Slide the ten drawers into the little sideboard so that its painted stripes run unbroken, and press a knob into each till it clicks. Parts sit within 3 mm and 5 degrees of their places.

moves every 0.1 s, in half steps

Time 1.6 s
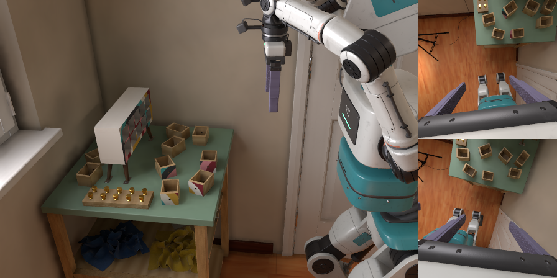C530 R543617578500600500506500600128e601577617 L535621508500600500506500600128e573569445

hold
B500500506
B500500520
L500500498 B500500538
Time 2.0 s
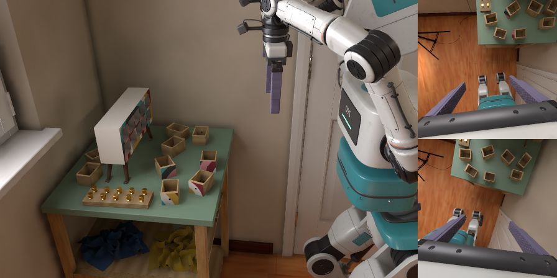C530 R540617575500600500502500600128e598577616 L536621505500600500502500600128e575569444

R498500496 B500500552
B500500558
L500500498 B500500556
B500500547
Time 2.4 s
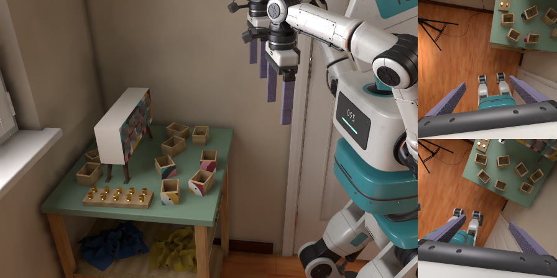C530 R530617559500600500485500599128e581577610 L538621489500600500485500599128e587569436

B500500531
R500500502 L500500502 B501500512
R502500504 L500500504 B508500502
B520500503
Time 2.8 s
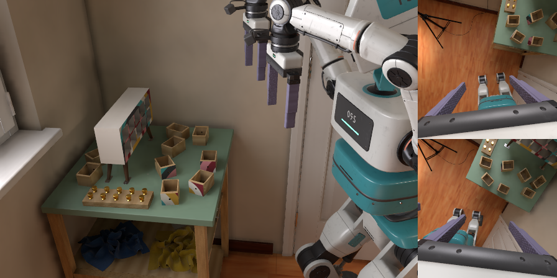C530 R527616555500600500481500598128e574577607 L537620485500600500481500598128e590569433

R496502500 B534500508
B546500511
B555501513
B560501514
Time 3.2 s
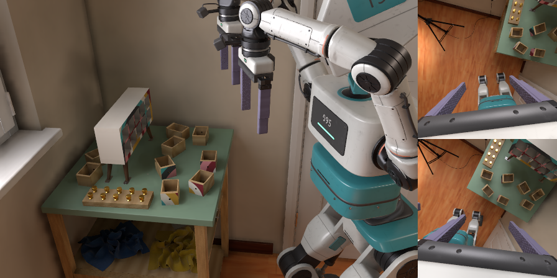C530 R504617547500600500478500598128e553577602 L517621478500600500478500598128e574569429

B561501515
B560501514
B556501513
B548500512
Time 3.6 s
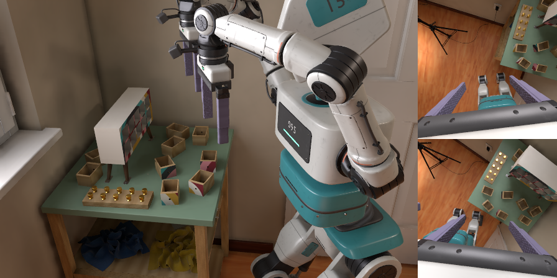C530 R477617536500600500474500597128e523577593 L493621467500600500474500597128e551569421

B538500510
B526500506
B512500502
hold
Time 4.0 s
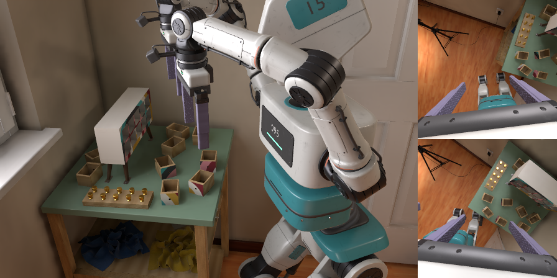C530 R467617532500600500472500596128e509577588 L484621464500600500472500596128e541569417

hold
hold
hold
hold
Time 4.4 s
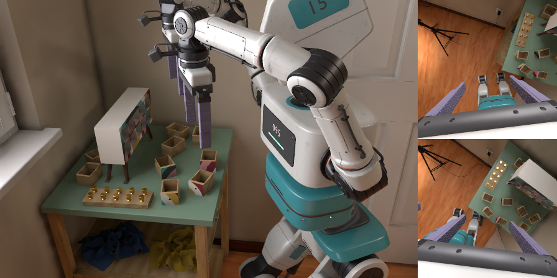C530 R468617533500600500473500596128e510577588 L484621464500600500472500596128e542569417

hold
R498516498500510500460
R494538494500524500460
R489568489500544500460
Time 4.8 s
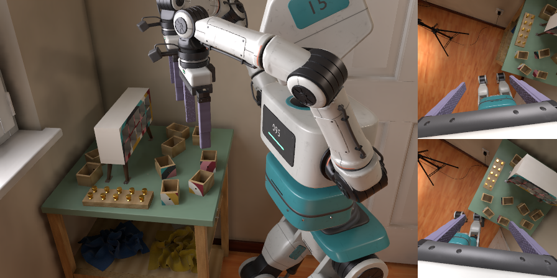C530 R467621532500600500481500598128e510577589 L484621464500600500472500596128e541569417

R485594485500560500500e485516511
R483612483500570500500e467530514
R481622481498576500465e459538513
R479624482498580500500e455540509
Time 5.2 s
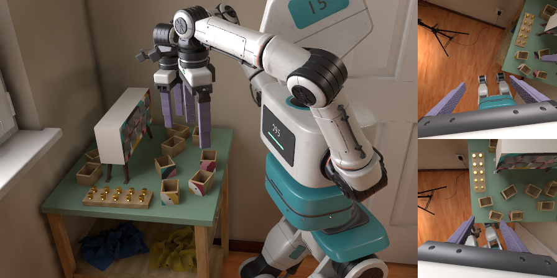C530 R464644528500600501532499595074e504583591 L484621464500600500472500596128e541569417

R481624481500580502500e460530497
R480626479500580502500e459530489
R480626479498580502500e451540488
R479624482498582500500e449542484
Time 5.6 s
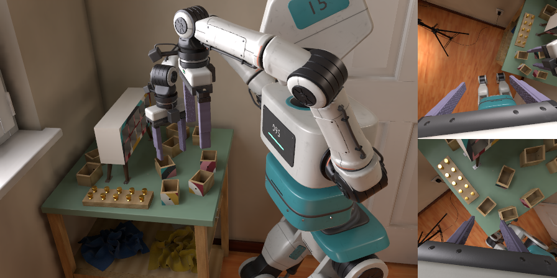C530 R459676523501600501585499553074e494590589 L484621464500600500472500596128e541569417

R479622482498580500500e454530471
R483612483498568502500e459522463
R487596485500556502500e465518464
R489568491500536502500
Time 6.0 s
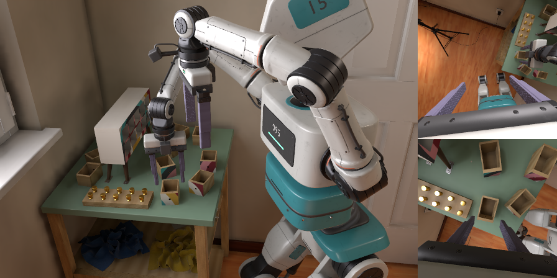C530 R456699520501600501600499508074e484596581 L484621464500600500472500596128e541569417

R492542495498520502500
R496518498
R500506500
R500500500
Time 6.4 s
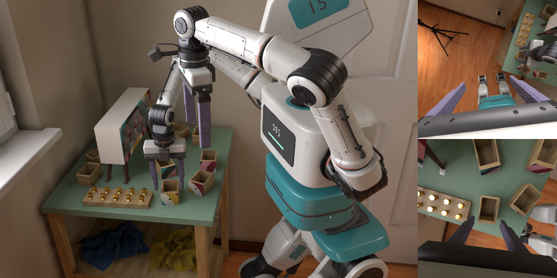C530 R455703520500600500600500502074e482597579 L484621464500600500472500596128e541569417

hold
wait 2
R500508500
R500520500
R500536500
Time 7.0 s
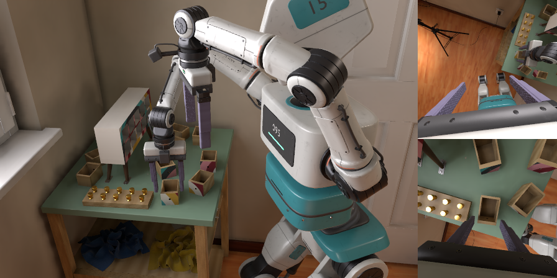C530 R455705520500600500600500503074e481598578 L484621464500600500472500596128e541569417

R500544500
R498538500
R498526500500500500460
R500512500500502500460
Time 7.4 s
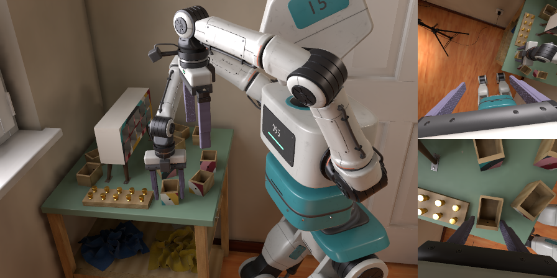C530 R455713520501600500600499503074e479601576 L484621464500600500472500596128e541569417

R500504500500502500460
hold
R500498500500498502460
R500498500500498500490
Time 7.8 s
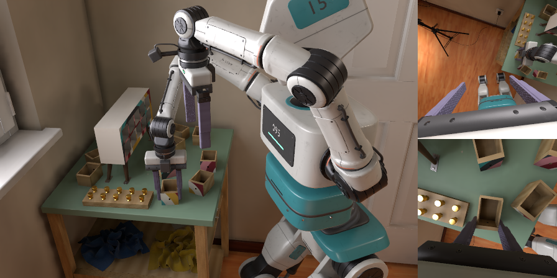C530 R455713520500600500600500502057e479601576 L484621464500600500472500596128e541569417

R500498500500500500490
R500488500500502500490
R500472502500500500500
R501454516500492500500
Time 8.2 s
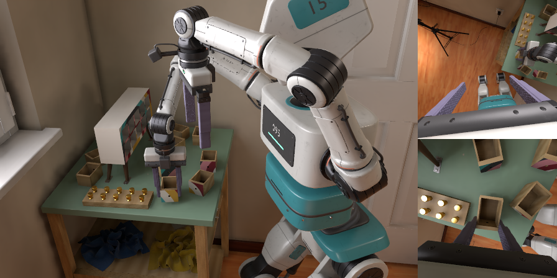C530 R455709520500600500600500503057e480600577 L484621464500600500472500596128e541569417

R501442536500486500500
R499442566500476500500
R497450592502464498500
R496458613502456498500
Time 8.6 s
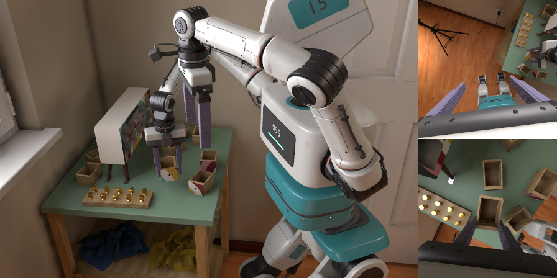C530 R454697536500600499597500525057e489599592 L484621464500600500472500596128e541569417

R497462625502452500500e572544603
R497464629502452500500e575558597
R497464629504452500500e572566581
R497464629504450500500e567578567
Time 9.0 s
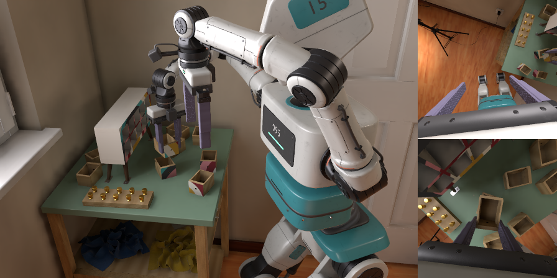C530 R454688564499600499581501558057e506611614 L484621464500600500472500596128e541569417

R495466629504450500500e558588554
R496466631504450500500
R498464631506452498500
R498464631506452498500
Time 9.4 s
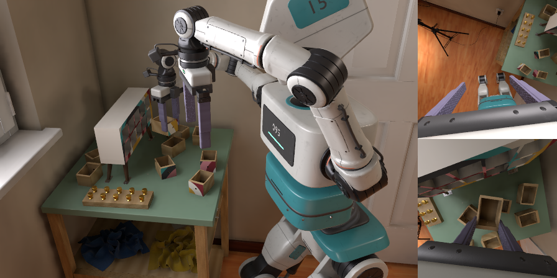C530 R452681591500600499554501584057e517633624 L484621464500600500472500596128e541569417

R497464627504452500500
R497468617504456500500
R496472605504462500500e504490504
R488476587504470500500e502470504
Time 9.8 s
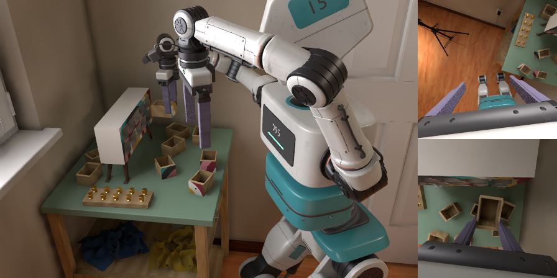C530 R451674615500600498525502597057e519640624 L484621464500600500472500596128e541569417

R479482568504476500500
R475486544504486500500
R478492522504494500500
R485496509
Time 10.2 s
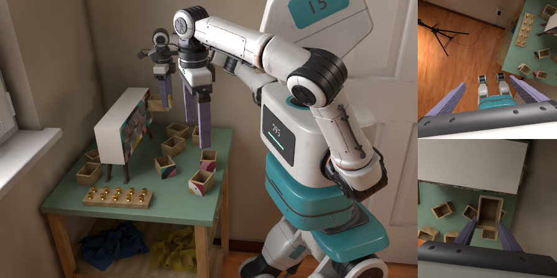C530 R447672623501600500516500599057e517632623 L484621464500600500472500596128e541569417

R492498503
R498500500
R500500500500500502500
hold
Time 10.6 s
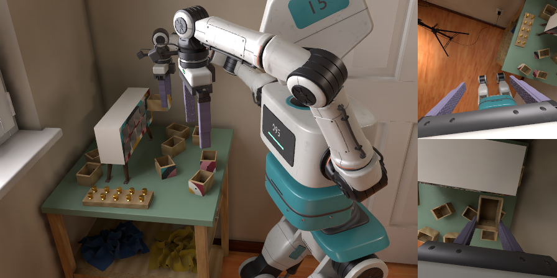C530 R446672623500600500516500599057e517631623 L484621464500600500472500596128e541569417

hold
R498500500
R494500500
R488502503
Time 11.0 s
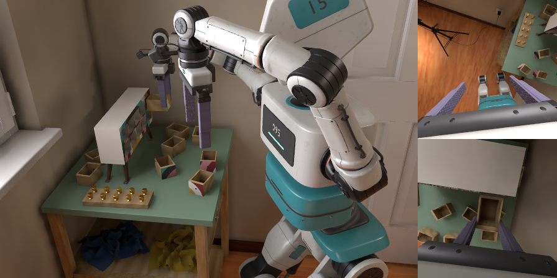C530 R446672623500600500516500599057e516631623 L484621464500600500472500596128e541569417

R480500503
R470500506
R460500507
R452500508e464460477
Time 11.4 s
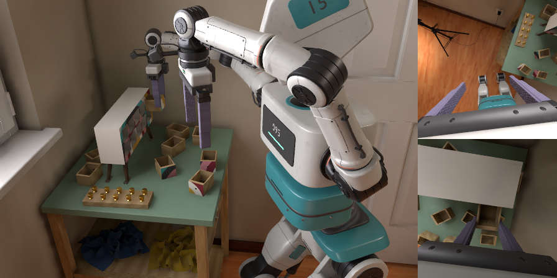C530 R440672624500600500516500599057e512623621 L484621464500600500472500596128e541569417

R450500508
R456500507
R468500506500500502513
R482500503
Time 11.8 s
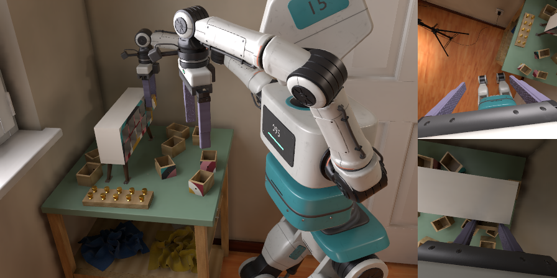C530 R430673626500600500516500599057e504617615 L484621464500600500472500596128e541569417

hold
R498500500
hold
R520500499
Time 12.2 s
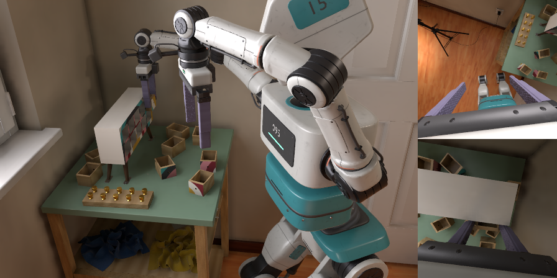C530 R430673625500600500516500599070e503616614 L484621464500600500472500596128e541569417

R550500492
R546500477503500508500
R517496455504500522500
R489494457504500522500
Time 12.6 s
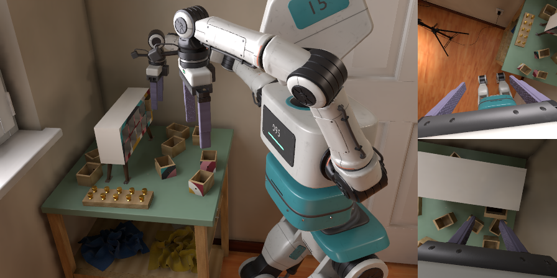C530 R437672619489599502516500599070e515627622 L484621464500600500472500596128e541569417

R473498482501500512500
R464500501
R462500507
R470500506
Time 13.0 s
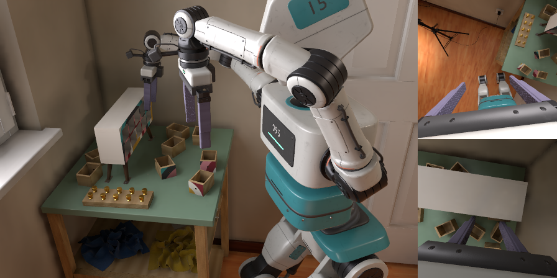C530 R429672619486599502516500599070e512623620 L484621464500600500472500596128e541569417

R482500503500500500500
R492500503
hold
R498500500
hold
R498500500500500500504
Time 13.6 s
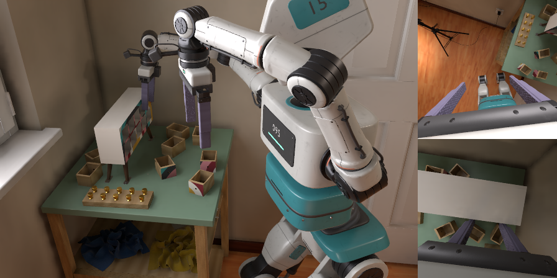C530 R428672619487599502516500599070e510620619 L484621464500600500472500596128e541569417

R506502498500502500500
R519506491500508500500
R540514475500520496500
R561524455497534492500
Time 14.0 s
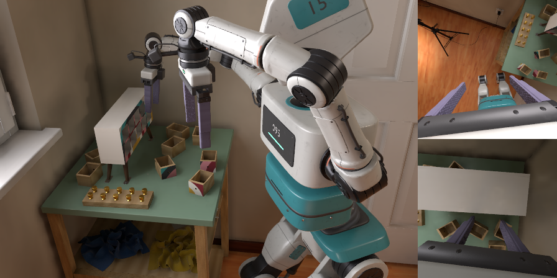C530 R434674615489599503527500596074e513624621 L484621464500600500472500596128e541569417

R578534438495550490500
R589540427495562490500
R594544419493568488500
R594546417489570489500e526568504
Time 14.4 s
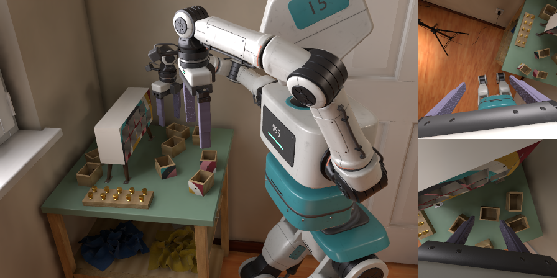C530 R453683599496600503568501574074e519640624 L484621464500600500472500596128e541569417

R594546415487570489500e530562502
R594546415487570489500e538550503
R592546413485570491500e548540504
R590546413485570493500e554536504
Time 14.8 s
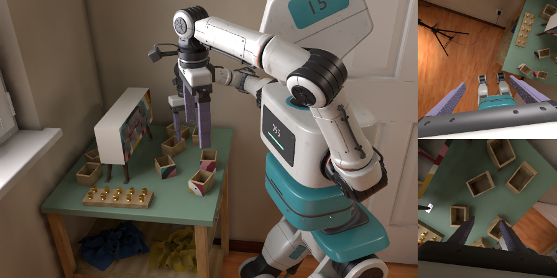C530 R473693580501600494596501529074e528652625 L484621464500600500472500596128e541569417

R582544422486564495500e556530502
R569542435488554497500e554526500
R551536452490538497500e542522497
R530528472494522498500
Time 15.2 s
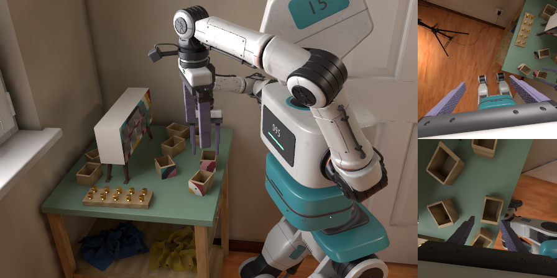C530 R486701568498599487600501494074e539658625 L484621464500600500472500596128e541569417

R513516487496510498500
R504506496
hold
hold
hold
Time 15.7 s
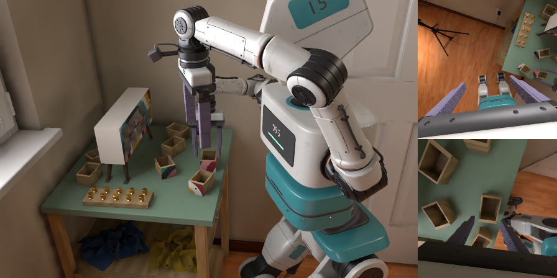C530 R487702567499599486600500491074e541659625 L484621464500600500472500596128e541569417

hold
R502510500
R502522500
R502534500
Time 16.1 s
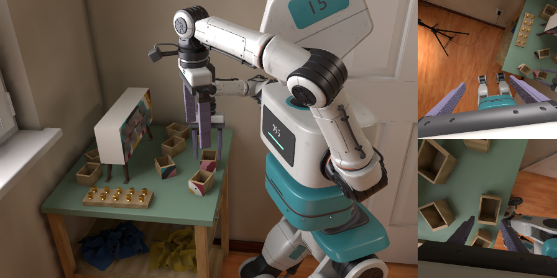C530 R487706567499599486600500491074e542660624 L484621464500600500472500596128e541569417

R500542500
R502538500
R502526500500500500460
R500512500500500500460
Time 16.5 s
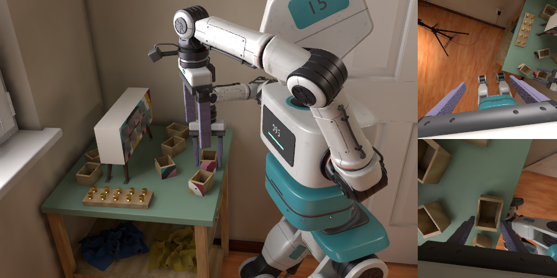C530 R488713567499599486600500491074e544661624 L484621464500600500472500596128e541569417

R498504500500500500460
R500500500500500500460
R500500500500500500490
R500500500500500500490
R500498500500500500490
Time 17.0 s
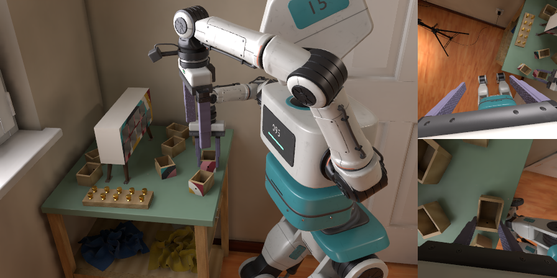C530 R487713567499599486600500491057e544661624 L484621464500600500472500596128e541569417

R498488498500498500500
R490476497500492500500
R469460494500474500500
R447450488500452500500
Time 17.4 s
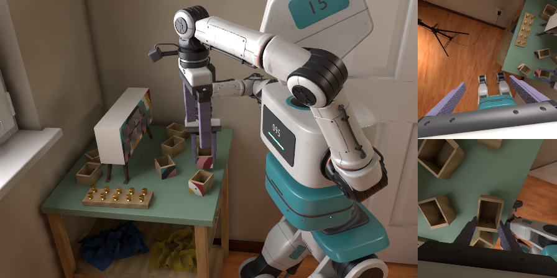C530 R483706566501599486600500506057e538658625 L485621464500600500472500596128e541569417

R422448482500426500500
R404450479500408500500
R392452478498402502500e379348461
R390452478498400502500e389372440
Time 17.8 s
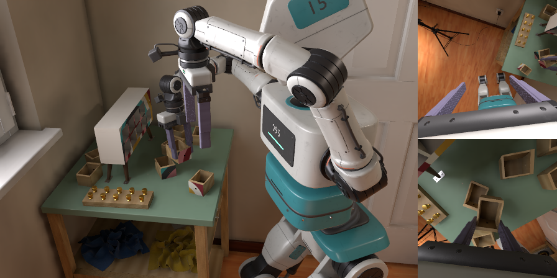C530 R462696561510599490573499568057e512629621 L484621464500600500472500596128e541569417

R392456478498402502500
R396460480498410502500
R409470487500432502500
R427480493500454502500
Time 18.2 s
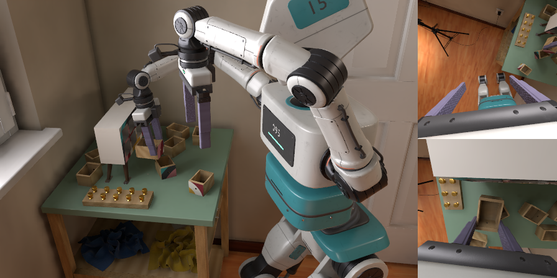C530 R441688557515599497523499597057e493612605 L484621464500600500472500596128e541569417

R454492499500476502500
R474498504500492502500
R488500503
hold
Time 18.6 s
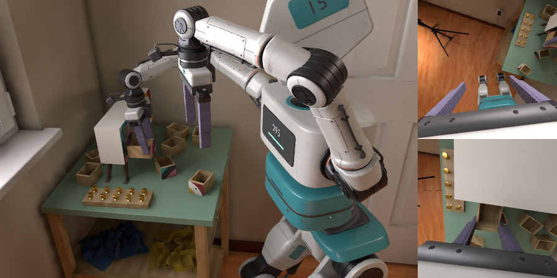C530 R436687557514599498516500599057e489611600 L484621464500600500472500596128e541569417

hold
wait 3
R502500502
hold
R500500502
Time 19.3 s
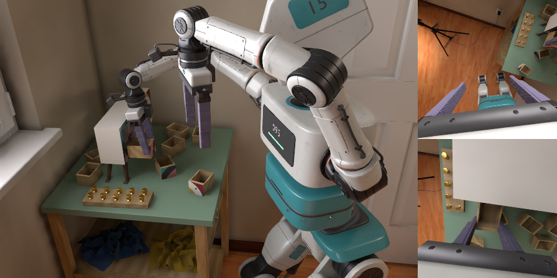C530 R436687558514599498516500599057e489611600 L484621464500600500472500596128e541569417

hold
hold
R496500500
R490500501
R482500501
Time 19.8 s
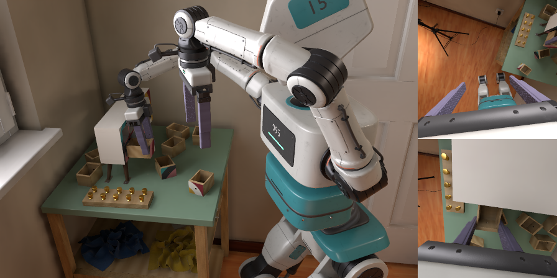C530 R435687558514599498516500599057e488611599 L484621464500600500472500596128e541569417

R472500502498500500500e486490479
R460500505e482482467
R452500508e475494466
R460502507e478502472
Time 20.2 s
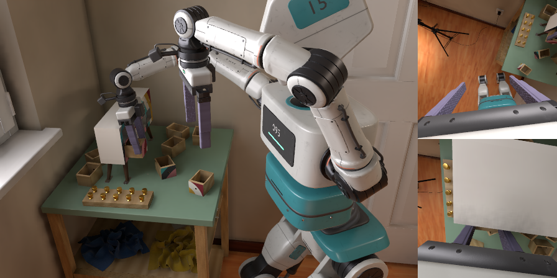C530 R427687559514599497516501599057e484609593 L484621464500600500472500596128e541569417

R472502506500500502513e485502481
R486500503e493502492
hold
hold
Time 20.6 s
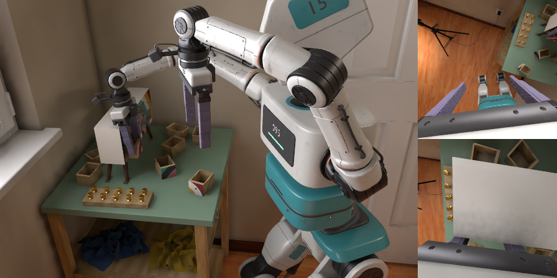C530 R423687560514599497516501599070e482610591 L484621464500600500472500596128e541569417

R504500500
R522500496
R542500493
R552500492
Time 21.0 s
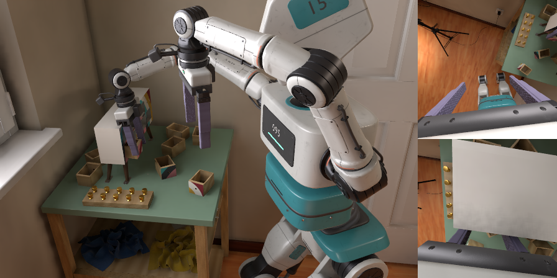C530 R428687559513599497516501599070e485609594 L484621464500600500472500596128e541569417

R550498498502500504500
R534498530506500528500
R514496555510500549500
R489496541505500540500
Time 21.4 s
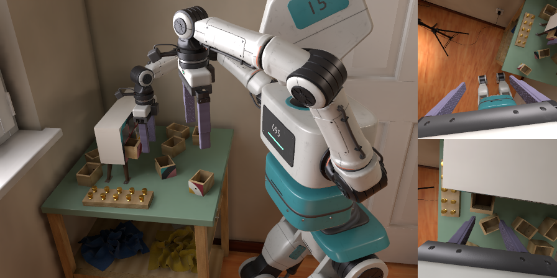C530 R435687565493600501516500599070e499610609 L484621464500600500472500596128e541569417

R465498517
R454500507
R454500507
R456500507
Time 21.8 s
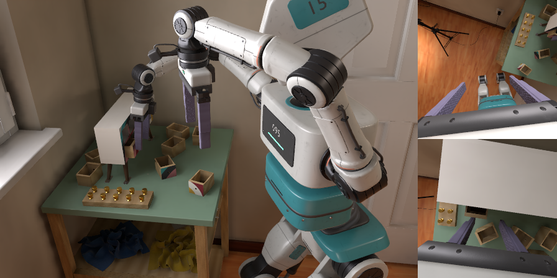C530 R426686567487599502516500599070e497610607 L484621464500600500472500596128e541569417

R458500507
R468500504
R484500501
R494500502
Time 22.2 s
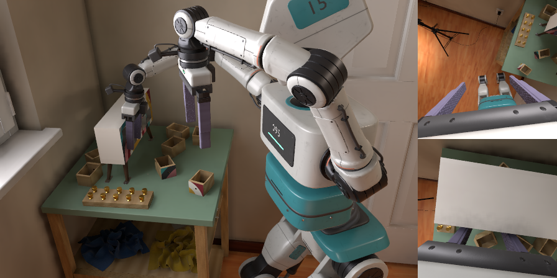C530 R420687568487599502516500599070e493609604 L484621464500600500472500596128e541569417

hold
hold
hold
R511502507502494502504
